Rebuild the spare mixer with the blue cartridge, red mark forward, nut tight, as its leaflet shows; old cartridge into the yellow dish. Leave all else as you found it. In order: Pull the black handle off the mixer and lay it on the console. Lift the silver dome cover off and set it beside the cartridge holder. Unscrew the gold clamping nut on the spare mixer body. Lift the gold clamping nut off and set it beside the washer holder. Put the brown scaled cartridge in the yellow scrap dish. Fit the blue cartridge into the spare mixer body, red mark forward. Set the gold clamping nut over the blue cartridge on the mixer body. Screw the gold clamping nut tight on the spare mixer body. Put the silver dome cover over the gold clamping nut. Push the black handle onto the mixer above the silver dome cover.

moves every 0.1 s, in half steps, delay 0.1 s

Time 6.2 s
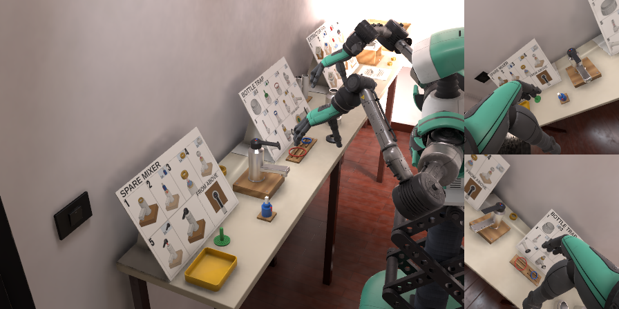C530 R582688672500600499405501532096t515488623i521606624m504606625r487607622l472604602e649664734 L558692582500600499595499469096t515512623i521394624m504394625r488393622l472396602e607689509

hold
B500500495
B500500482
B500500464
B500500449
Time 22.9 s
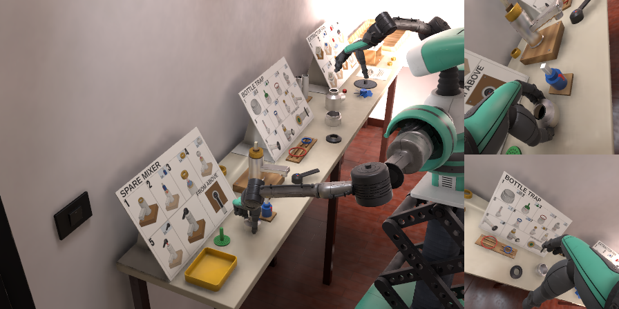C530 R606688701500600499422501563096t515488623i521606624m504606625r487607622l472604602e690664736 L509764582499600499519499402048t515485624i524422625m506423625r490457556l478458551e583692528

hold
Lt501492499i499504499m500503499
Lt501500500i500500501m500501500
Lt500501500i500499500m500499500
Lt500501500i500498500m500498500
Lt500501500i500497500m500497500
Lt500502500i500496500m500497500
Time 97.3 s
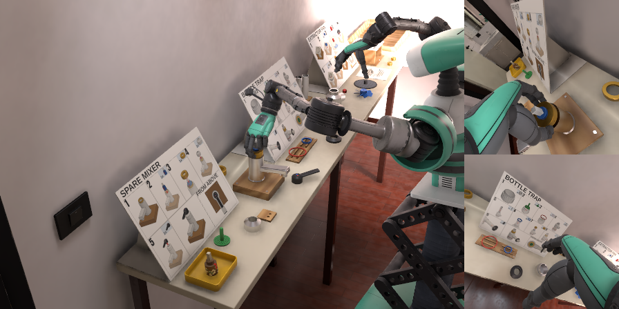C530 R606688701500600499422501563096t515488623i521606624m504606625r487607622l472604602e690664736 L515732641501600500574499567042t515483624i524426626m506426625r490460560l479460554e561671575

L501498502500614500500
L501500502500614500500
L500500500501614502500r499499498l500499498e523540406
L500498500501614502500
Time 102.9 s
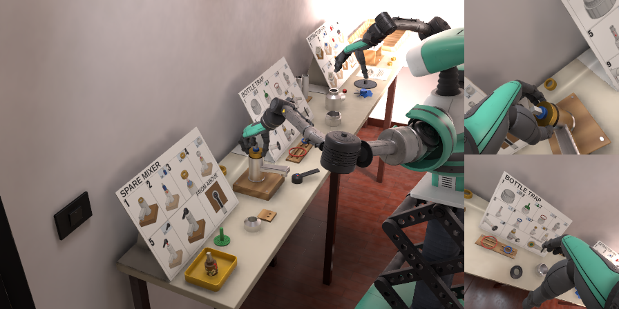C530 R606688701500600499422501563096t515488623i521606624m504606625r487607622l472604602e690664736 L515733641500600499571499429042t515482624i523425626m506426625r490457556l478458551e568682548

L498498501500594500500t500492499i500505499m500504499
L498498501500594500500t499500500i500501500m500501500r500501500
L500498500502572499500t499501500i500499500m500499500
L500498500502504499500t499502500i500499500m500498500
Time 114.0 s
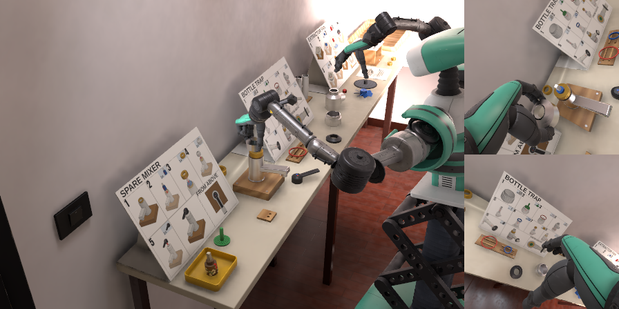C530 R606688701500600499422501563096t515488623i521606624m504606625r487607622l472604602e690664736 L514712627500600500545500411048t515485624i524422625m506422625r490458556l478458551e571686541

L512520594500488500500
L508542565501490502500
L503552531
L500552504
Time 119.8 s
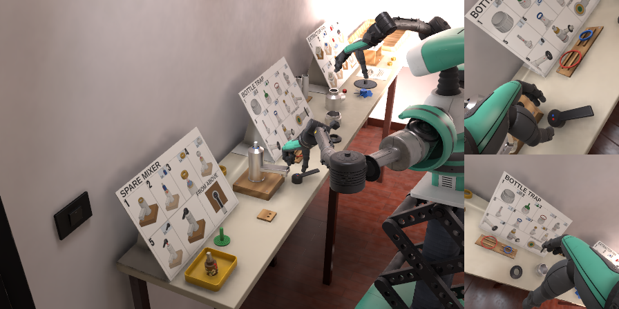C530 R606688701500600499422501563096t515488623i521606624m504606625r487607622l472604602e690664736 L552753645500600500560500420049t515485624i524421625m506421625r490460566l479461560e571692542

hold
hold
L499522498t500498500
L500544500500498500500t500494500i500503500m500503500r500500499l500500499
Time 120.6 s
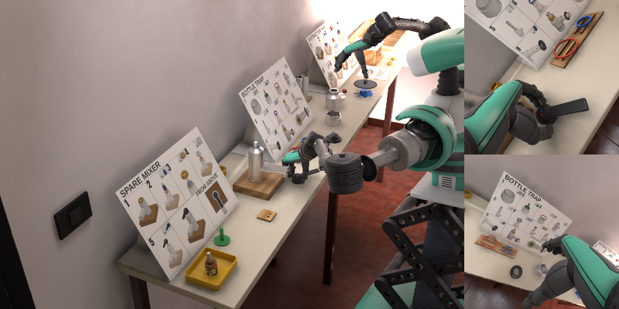C530 R606688701500600499422501563096t515488623i521606624m504606625r487607622l472604602e690664736 L552764646500600500560500420038t515479624i524427625m506427625r490460567l479461560e569694544

Lt500496500i500505500m500505500
Lt500501500i499500500m500505500
Lt500498500i500501500m500501500r500500499
Lt501492498i500503499m500502499r500500498l500500498
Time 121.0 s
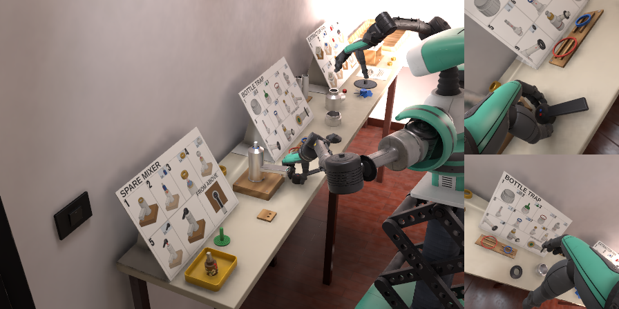C530 R606688701500600499422501563096t515488623i521606624m504606625r487607622l472604602e690664736 L552764646500600500560500420036t515480625i524428625m506429626r490460566l479461560e569694544

L500496500t501488498i500505499m500503499r500500497l501500497
L500474500500504500500t500491498i499504499r500500497
L500446500500512500500t500491498i499505499r500500497l501499497
L500416500500520500500m500504498r500500497
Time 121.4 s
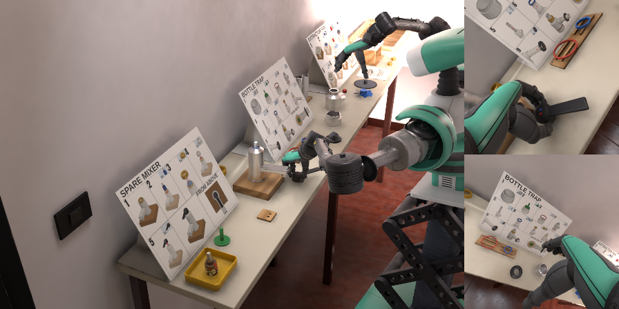C530 R606688701500600499422501563096t515488623i521606624m504606625r487607622l472604602e690664736 L552759646500600500558500418034t515478624i523428625m506429625r490460563l479461557e570693542

L499394498500528500500r500500497l501500498
L499382498500532500500t501489498i500506499m500505498r500500497l500500498
L496382500500532500500t501488498i499507499l500500498
L482386499500534500500t501487498m500506499r500499497l500500498
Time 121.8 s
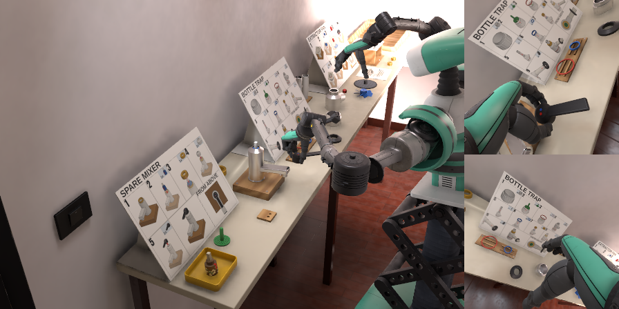C530 R606688701500600499422501563096t515488623i521606624m504606625r487607622l472604602e690664736 L551733645499600500536500407034t515478624i524429625m507429625r490460559l479460554e572690539

L463392497500536500500t501486498i499508499l500499498e493472514
Re504494498 L440406494500538500500t501486497e487470524
L420424493500540500500r499499498l500499499e481470535
L403450489499538498500
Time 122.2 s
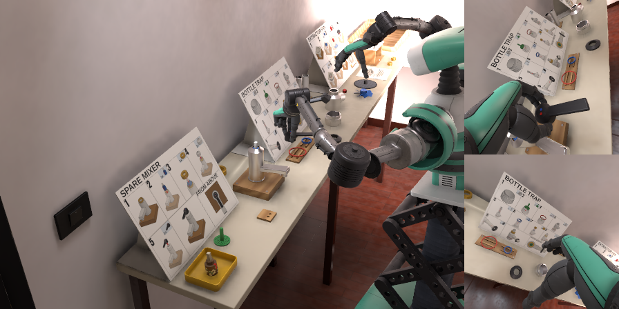C530 R606688701500600499422501563096t515488623i521606624m504606625r487607622l472604602e691663736 L540717644500600500513500401033t515477624i524429626m507429625r490459557l479459552e570685544

L392464490500534500500
L394488489500534500500i499508498m499507498r500498499l500499499
L405504490501532502500
L438524493499526503500
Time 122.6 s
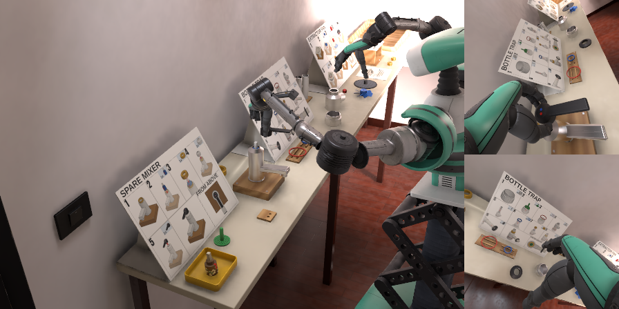C530 R606688701500600499422501563096t515488623i521606624m504606625r487607622l472604602e691663736 L517714642501600501486501401033t515477624i524429625m506430625r490457556l478458551e564682556

L470536496499518503500
L490528498499510503500
hold
hold
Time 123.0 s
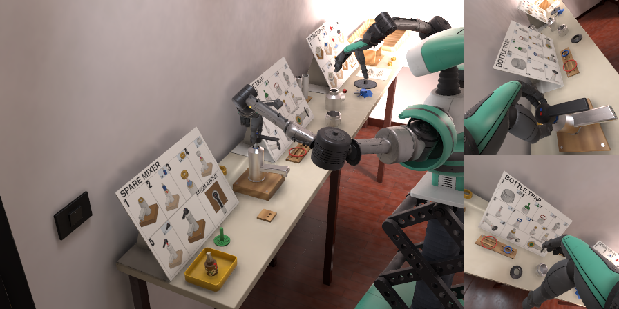C530 R606688701500600499422501563096t515488623i521606624m504606625r487607622l472604602e691663736 L515719641500600500479500402033t515477624i524429625m506430625r490457556l478458551e562683559

L502498499
hold
hold
L500500500501498497500
L497504499498496492500
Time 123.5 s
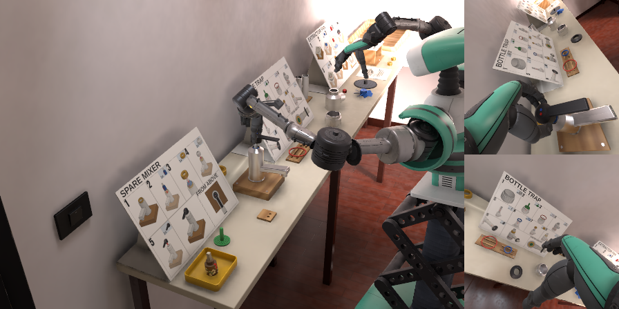C530 R606688701500600499422501563096t515488623i521606624m504606625r487607622l472604602e691663736 L515719641500600500479500402033t515477624i524429625m506430625r490457556l478458551e562683559

L497508499498496492500
L497510499
L500510500499498498500
L500510500e500496500
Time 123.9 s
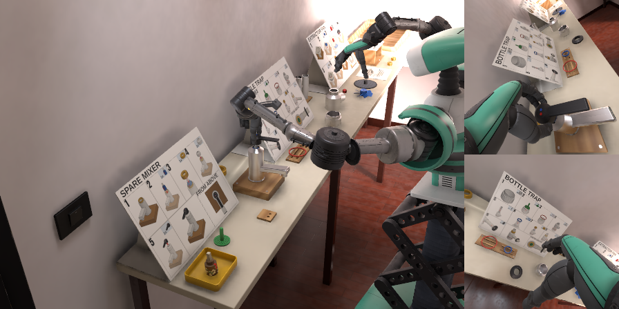C530 R606688701500600499422501563096t515488623i521606624m504606625r487607622l472604602e691663736 L515720641504600499482500402033t515477624i524429625m506430625r490457556l478458551e562684560

Re496506502 L500510500
L500508500
L502512499
L500510500
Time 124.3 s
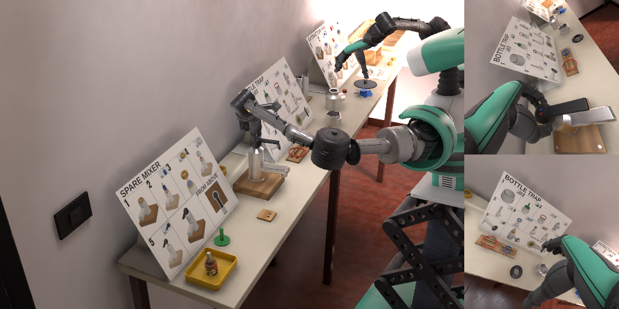C530 R606688701500600499422501563096t515488623i521606624m504606625r487607622l472604602e690664736 L515723641504600499482500402033t515477624i524429625m506430625r490457556l478458551e562684560

L502510499
L502510499
L500508500
hold
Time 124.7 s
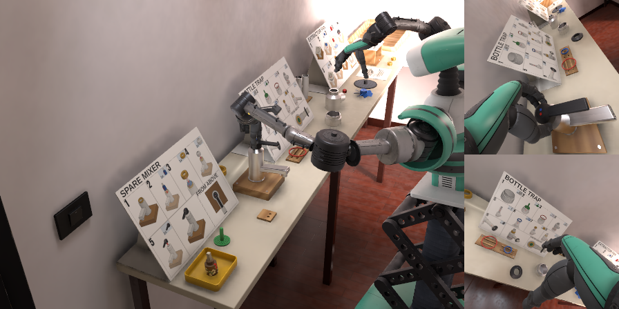C530 R606688701500600499422501563096t515488623i521606624m504606625r487607622l472604602e690664736 L515724641504600499482500402033t515478624i524429625m506430625r490457556l478458551e562685559

hold
hold
L500500500500500500500
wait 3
L500500500
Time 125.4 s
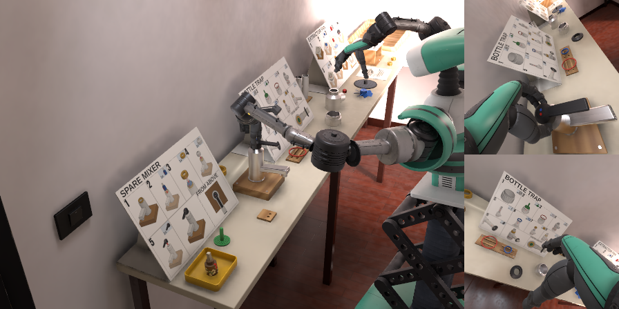C530 R606688701500600499422501563096t515488623i521606624m504606625r487607622l472604602e690664736 L515724641504600499482500402033t515478624i524429625m506430625r490457556l478458551e562685559

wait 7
Lt502489498i499506499m501504499
Lt501496500i500502500m500502500
Lt500501500i500499500m500499500
Li500499500
Lt500501500i500498500m500498500
Lt500502500i500498500m500498500
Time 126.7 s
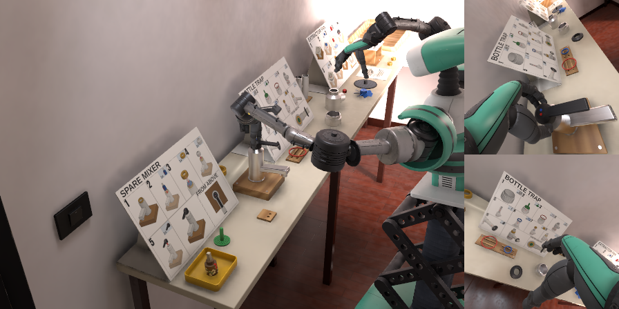C530 R606688701500600499422501563096t515488623i521606624m504606625r487607622l472604602e690664736 L515724641504600499482500402037t515480624i524427626m506428625r490457556l478458551e562685559

Lt500505500i500495500m500494500r500501501l500500501
Lt500510500i500490500m500489500r500502504l500502504
Lt500508500i500492500l500501503
Lr500502506l501502505
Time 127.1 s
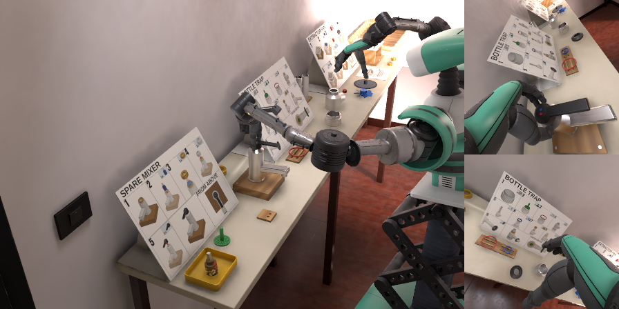C530 R606688701500600499422501563096t515488623i521606624m504606625r487607622l472604602e690664736 L515725641504600499482500402052t515487625i524420626m506420625r490458558l478459553e562685559

Lr500500504l500500503
Lr500500504l500500503
L500496500t500501500i500498500m500499500r500500502l500500502
L500478500t500503500i500497500m500497500r500500502
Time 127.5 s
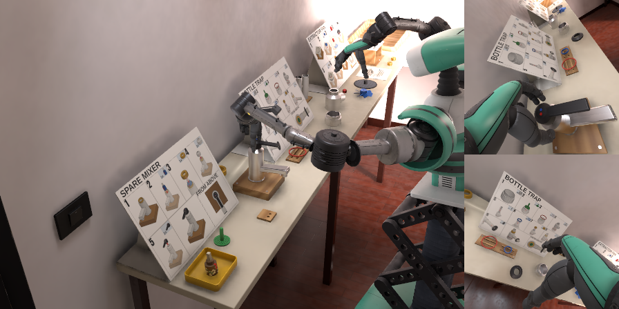C530 R606688701500600499422501563096t515488623i521606624m504606625r487607622l472604602e690664736 L515724641504600499482500402058t515490624i524417626m506417625r490459564l478460557e562685559

L502456499r500500502l501500501
L505432496498494501500l501500501
L510416489499486503500r500501501
L525420464501476502500l500501501
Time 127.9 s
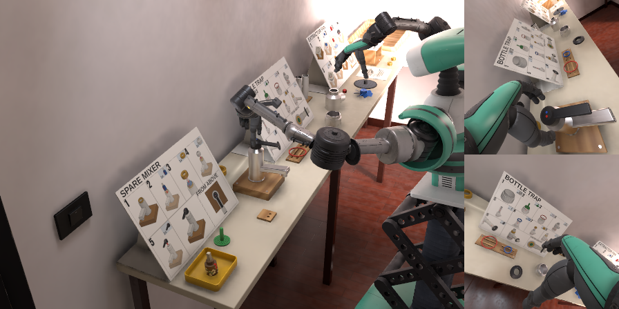C530 R606688701500600499422501563096t515488623i521606624m504606625r487607622l472604602e690664736 L515714641504600499485500401063t515492624i524415626m506414625r490459566l479460559e563682559

L544438438501468502500
L559462418501466502500
L565478411501468502500
L564488414500472500500
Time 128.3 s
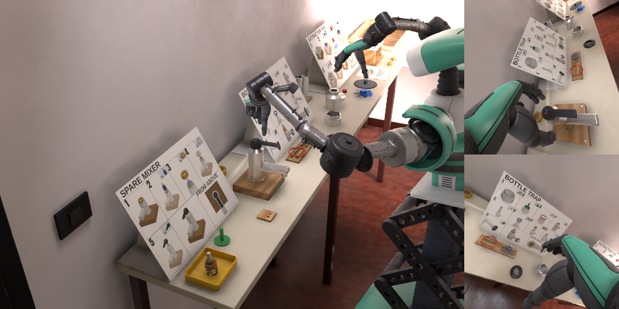C530 R606688701500600499422501563096t515488623i521606624m504606625r487607622l472604602e690664736 L525703628502600500507500400063t515492624i524415626m506414625r490460566l478461560e572686540

L557490423498474501500
L542492443498480501500
L527496463498488501500
L512498483
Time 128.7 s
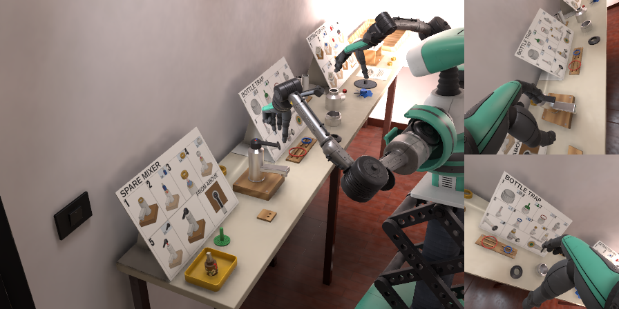C530 R606688701500600499422501563096t515488623i521606624m504606625r487607622l472604602e690664736 L535701614500600500524501403063t515492624i524415626m506414625r490460566l478461560e581692529

hold
hold
hold
hold
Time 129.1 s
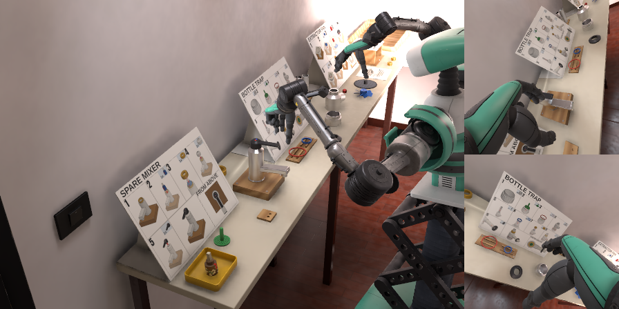C530 R606688701500600499422501563096t515488623i521606624m504606625r487607622l472604602e690664736 L536701612500600500525500403063t515492624i524415626m506414625r490460566l478461560e582692529

hold
hold
hold
hold
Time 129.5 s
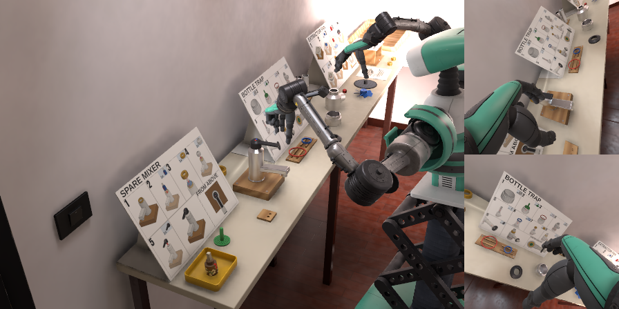C530 R606688701500600499422501563096t515488623i521606624m504606625r487607622l472604602e690664736 L536701612500600500525500403063t515492624i524415626m506414625r490460566l478461560e582692529

hold
hold
hold
hold
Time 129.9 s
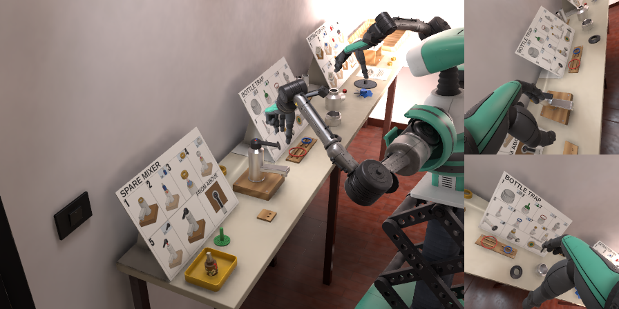C530 R606688701500600499422501563096t515488623i521606624m504606625r487607622l472604602e690664736 L536701612500600500525500403063t515492624i524415626m506414625r490460566l478461560e582692529

done
